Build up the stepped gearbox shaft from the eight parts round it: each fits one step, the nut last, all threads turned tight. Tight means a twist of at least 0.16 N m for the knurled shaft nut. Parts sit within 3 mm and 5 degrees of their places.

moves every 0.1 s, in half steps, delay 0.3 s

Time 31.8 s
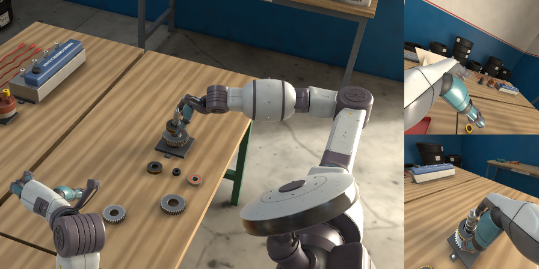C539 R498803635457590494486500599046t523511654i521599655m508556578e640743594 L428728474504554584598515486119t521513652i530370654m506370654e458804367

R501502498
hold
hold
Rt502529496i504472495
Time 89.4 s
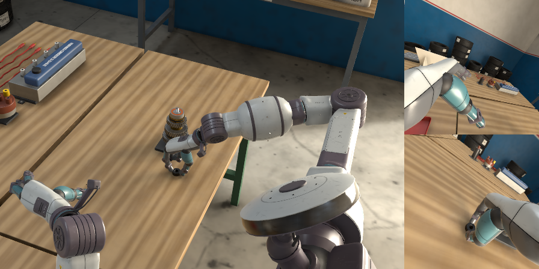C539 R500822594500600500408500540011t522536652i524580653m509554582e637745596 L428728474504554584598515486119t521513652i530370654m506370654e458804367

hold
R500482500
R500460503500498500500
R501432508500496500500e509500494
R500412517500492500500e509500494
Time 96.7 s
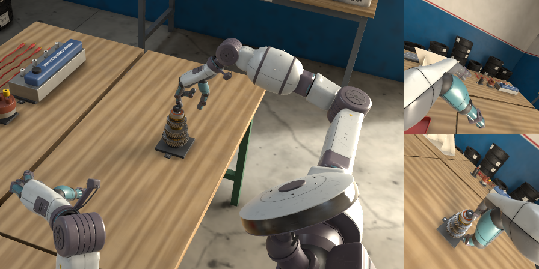C539 R511780637499600500400499505028t521525653i521593655m509554593e638744596 L428728474504554584598515486119t521513652i530370654m506370654e458804367

R451504509i500502500
R470502527i500502500
R485500536
R503500547i497505501
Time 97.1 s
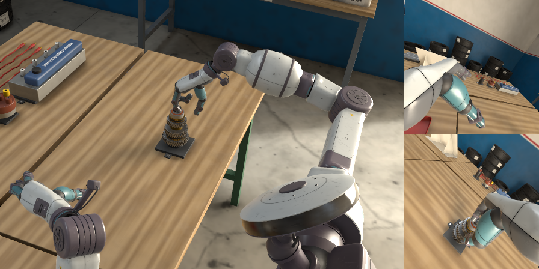C539 R505780628500600500400500504025t521525653i522588654m509554593e639744595 L428728473504554584598515486119t521513652i530370654m506370654e458804367

R515502546
R532502534i498495500
R545500516i500492499
R558500486i500490499e554486478
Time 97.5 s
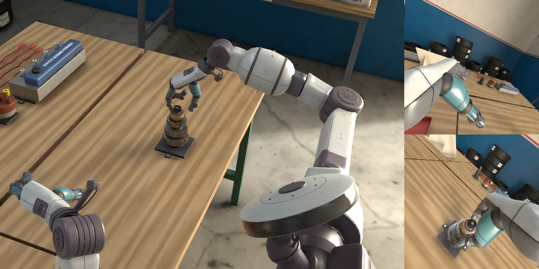C539 R501780635500600500400500503030t521525653i522598655m509554593e632746598 L428728473504554584598515486119t521513652i530370654m506370654e458804367

R555500459i501488499
R513498445i500491499
R465498449i500498500
R445502477i500502500
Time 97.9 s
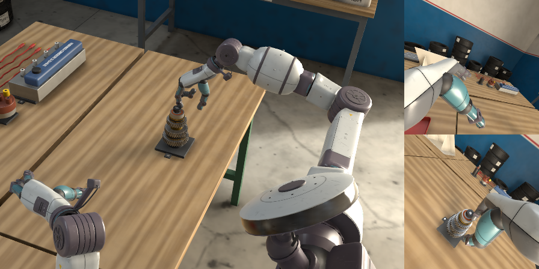C539 R511781637499600500400499505028t521525653i522592655m509554593e638744596 L428728474504554584598515486119t521513652i530370654m506370654e458804367

R451504509i499503500
R470502527i500503500
R485500536
R503500547i498506501
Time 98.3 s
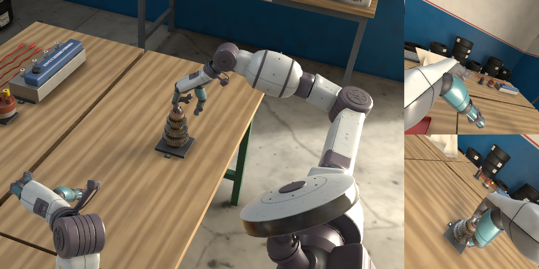C539 R505780628500600500400500504025t521525653i523588654m509554593e639744595 L428728473504554584598515486119t521513652i530370654m506370654e458804367

R515502546i497500500
R532502534i498495499
R545500516i499492499
R558498486i500490499
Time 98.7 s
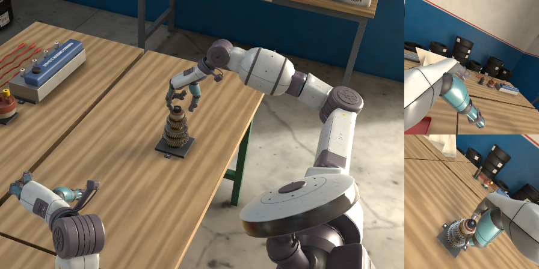C539 R501780635500600500400500503030t521525653i522598655m509554593e632746598 L428728473504554584598515486119t521513652i530370654m506370654e458804367

R555498459i500488499e563482472
R514498444i500492499
R464498451i500498500
R444504478i500502500
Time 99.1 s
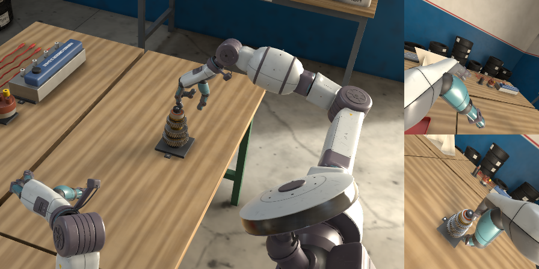C539 R511781637500600500400500505028t521525653i522593655m509554593e638743595 L428728474504554584598515486119t521513652i530370654m506370654e458804367

R451504509
R471502526
R485500534i498505501
R495500531i497505501
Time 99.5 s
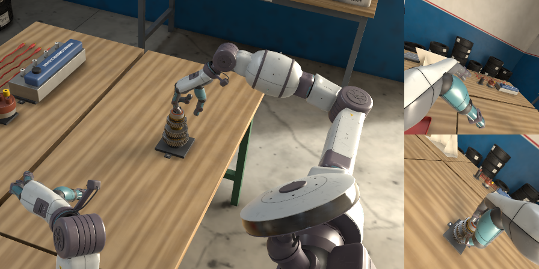C539 R505781629500600500400500504025t521525653i523588654m509554593e639744595 L428728473504554584598515486119t521513652i530370654m506370654e458804367

R500502520i497500500
Ri498497500
Ri499496499
Ri500494499
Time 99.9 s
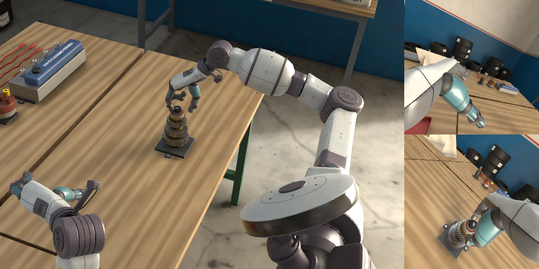C539 R501781633500600499400500504029t521525653i522595655m509554593e632746598 L428728473504554584598515486119t521514652i530370654m506370654e458804367

R505500506i500492499
R511500518i500491499
R521500528i500491499
R534500528i500490499
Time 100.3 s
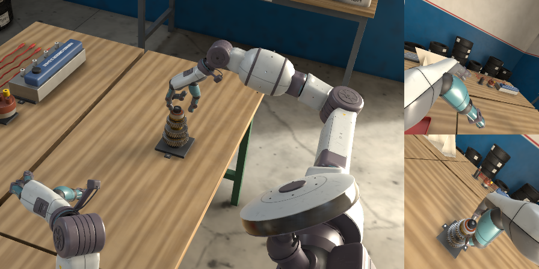C539 R501781633499600500400499504030t521525653i521596655m509554593e632746598 L428728474504554584598515486119t521514652i530370654m506370654e458804367

R546500515i501488499
R558500486i501486499
R557500457i501485498e563484472
R514498444i500495499
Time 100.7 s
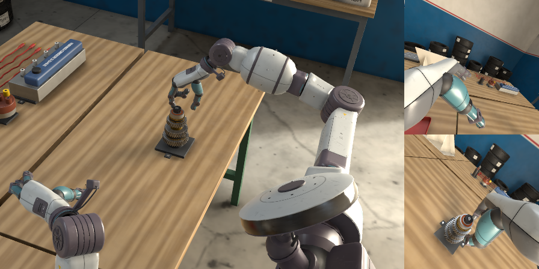C539 R504781638499600500400499505030t521525653i521597655m509554593e633745597 L428728474504554584598515486119t521514652i530370654m506370654e458804367

R466498452i499504500
R443504480i499507501
R451504509
R471500526
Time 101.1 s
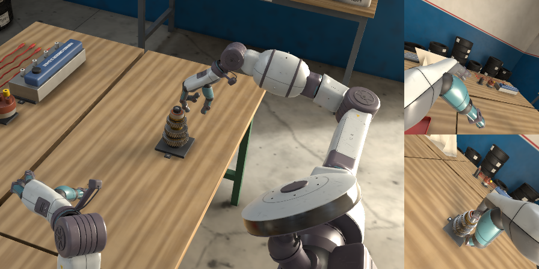C539 R511780630499600500400499505023t521525653i523584654m509554593e643742593 L429728473504554584598516486119t521514652i530370654m506370654e458804367

R485500536i498505501
R500500547i497506501
R514502548
R534502535i499495499
